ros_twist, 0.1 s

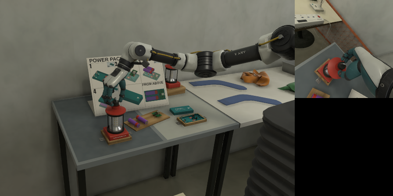R 483 -584 176, -1 -1 -100, 97 22 -1, 36, tips 15 21 124, 24 72 126, 6 72 125, -10 40 66, -21 39 59. Base. Camera 896 352 658, -47 -78 -41, -86 50 4

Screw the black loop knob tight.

twist: {linear: {x: 0.000, y: 0.000, z: -0.004}, angular: {x: 0.03, y: 0.00, z: 1.15}}
gripper: {position: 0.036}
thumb: {thumb_x: 0.000, thumb_y: 0.000, thumb_z: 0.000}
index: {index_x: 0.000, index_y: 0.000, index_z: 0.000}
middle: {middle_x: 0.000, middle_y: 0.000, middle_z: 0.000}
ring: {ring_x: 0.000, ring_y: 0.000, ring_z: 0.000}
little: {little_x: 0.000, little_y: 0.000, little_z: 0.000}
cmd_vel: {linear: {x: 0.000, y: 0.000}, angular: {z: 0.00}}
